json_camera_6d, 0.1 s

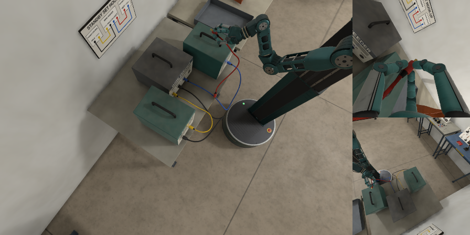R 228 -490 1012, -77 -37 52, 28 -93 -25, 15, tips 0 -17 151, 11 6 150, -16 9 151. Base. Camera 2102, -3 -29 -96
{"arm": {"position": [0.228, -0.490, 1.012], "rotation": [-0.572, 0.042, -0.819, 0.284, -0.927, -0.245], "gripper": 0.015, "thumb": [0.000, -0.017, 0.151], "index": [0.011, 0.006, 0.150], "middle": [-0.016, 0.009, 0.151]}, "base": [0.000, 0.000, 0.000]}

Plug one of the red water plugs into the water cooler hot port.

{"arm": {"position": [0.228, -0.490, 1.012], "rotation": [-0.573, 0.041, -0.819, 0.283, -0.927, -0.245], "gripper": 0.000, "thumb": [-0.001, -0.004, 0.145], "index": [0.011, 0.001, 0.149], "middle": [-0.003, -0.005, 0.142]}, "base": [0.000, 0.000, 0.000]}
